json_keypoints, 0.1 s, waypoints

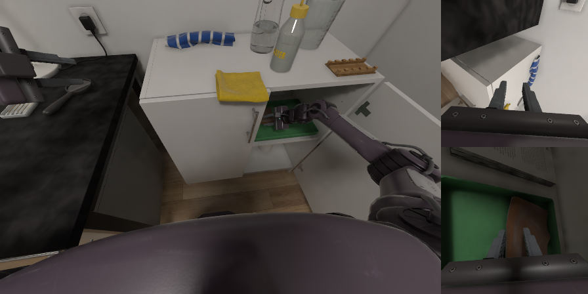R 646 -320 41, 54 44 -72, 80 0 60, 32. L 470 282 457, 76 -38 -53, 57 0 82, 29. Base. Camera 123 -8 640, 54 -6 -84, -11 -99 0
{"right": {"points": [580.3, -371.9, 126.6, 624.9, -319.5, 25.0, 666.1, -319.7, 56.2]}, "left": {"points": [379.5, 327.3, 521.2, 484.4, 281.9, 477.2, 456.5, 282.1, 437.3]}, "base": [0.0, 0.0, 0.000]}

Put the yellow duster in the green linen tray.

{"right": {"points": [571.1, -371.2, 128.1, 616.7, -318.7, 27.0, 657.6, -318.6, 58.6]}, "left": {"points": [378.9, 327.8, 520.3, 484.2, 282.5, 477.1, 456.4, 282.4, 437.1]}, "base": [-0.1, 0.0, 0.000]}
